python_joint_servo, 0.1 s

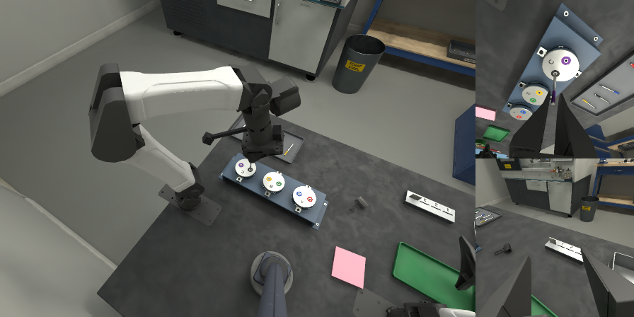R joints -65 3 143 61 18 54, 283 -368 128, 80 53 -27, 58 -80 14, 75. L joints 37 -19 121 66 83 -30, 222 179 116, 10 -23 -97, 93 38 0, 14. Camera -99 36 633, 48 28 -83, 51 -86 0
right.servo_j([-1.131, 0.060, 2.493, 1.056, 0.309, 0.939])
right.gripper.move(0.075)
left.servo_j([0.642, -0.333, 2.105, 1.150, 1.443, -0.528])
left.gripper.move(0.014)

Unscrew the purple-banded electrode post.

left.servo_j([0.639, -0.309, 2.086, 1.222, 1.361, -0.948])
